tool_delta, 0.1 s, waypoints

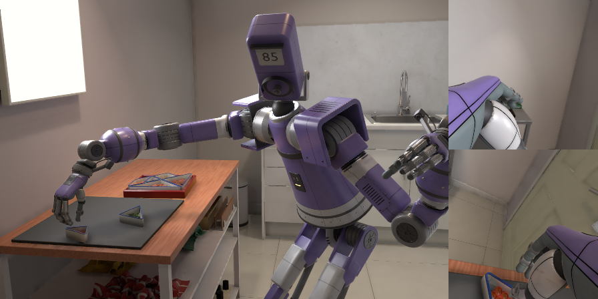R -477 470 1312, 0 100 1, -56 1 -83, 16, tips 15 31 124, 21 63 125, 4 63 125, -13 63 122. L 339 228 883, -83 54 -14, 11 41 91, 96, tips 15 12 123, 21 -106 124, 4 -106 125, -13 -107 122. Base. Camera 550, -1 20 98, 100 3 0

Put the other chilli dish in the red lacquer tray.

R499500521500500500501t500499500i500501500m500500500r500499499 L500500500 B500500500
